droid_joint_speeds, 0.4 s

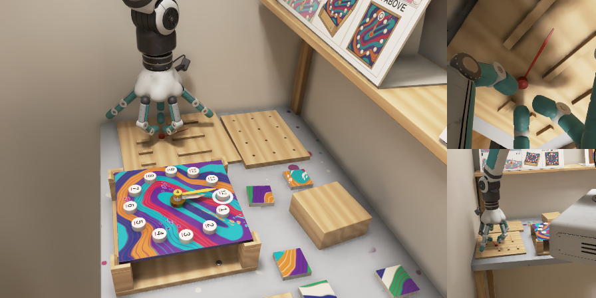R joints 15 48 100 0 32 138, 577 -141 34, -1 0 -100, -89 -46 1, 23, tips 0 -20 133, 112 -37 130, 12 16 132, -12 16 132, -113 -36 129. Torso joints 787. Base. Camera -54 -497 510, 77 25 -59, 35 -94 5

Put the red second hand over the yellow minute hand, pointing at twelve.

[0.00, 0.03, 0.00, 0.00, -0.04, 0.00, 0.84, 0.000, -0.004, 0.000, 0.000, 0.000, 0.000, 0.002, 0.002, 0.000, -0.002, 0.002, 0.000, 0.000, 0.000, 0.000, 0.000, 0.000, 0.000, 0.000]
